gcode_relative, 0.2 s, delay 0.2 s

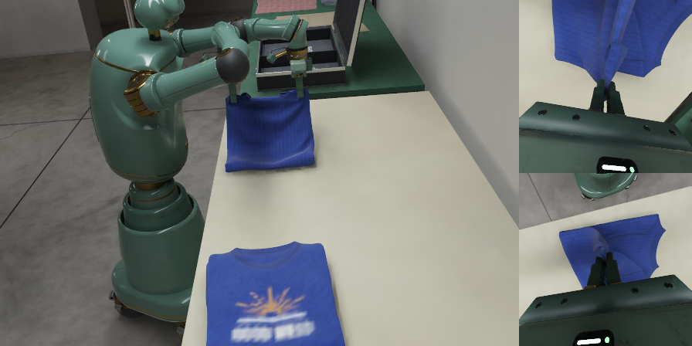R 353 -71 192, 1 -2 -100, 4 100 -2, 6. L 573 -86 193, 1 -1 -100, 4 100 -1, 7. Base. Camera 456 -1730 864, -2 86 -50, 100 -3 -9

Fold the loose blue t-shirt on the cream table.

T1 G91 G1 X1.1 Y12.1 Z-11.2 A-1.6 B0.0 C0.0 S5.3
T2 G91 G1 X0.5 Y12.8 Z-10.7 A-2.1 B0.1 C0.0 S5.4
